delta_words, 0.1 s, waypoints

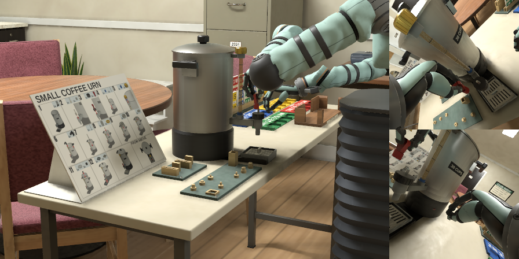R 244 416 1965, -52 84 -14, -84 -47 26, 0, tips 11 37 105, 21 40 102, 2 41 103. L 183 340 1806, 0 100 0, 92 0 -38, 3, tips 12 -30 104, 20 -45 106, 4 -46 105. Base. Camera 548, 0 24 97, 100 0 0

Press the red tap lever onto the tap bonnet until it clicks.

R right 0 tipaway 0t500499500i500500499m500500500 L right 11 up 4 away 26 tipaway 0 close 3t503484494i498509497m500508496 B500500500
